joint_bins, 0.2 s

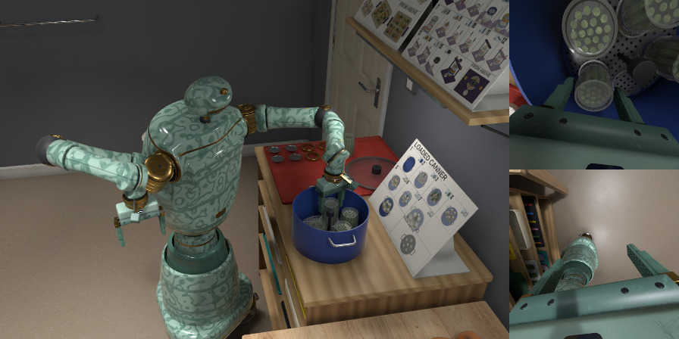R joints 66 136 -38 141 -87 102 -168, 230 -419 195, 0 0 -100, -48 -88 0, 110. L joints 109 33 -93 93 131 -110 71, 545 155 92, -1 0 -100, -41 -91 0, 70. Torso joints 231. Base. Camera 1132 -1045 1100, -51 66 -54, 80 60 -1

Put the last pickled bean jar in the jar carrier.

128 128 128 128 128 128 128 255 141 127 128 124 144 119 130 162 128 128 128 128
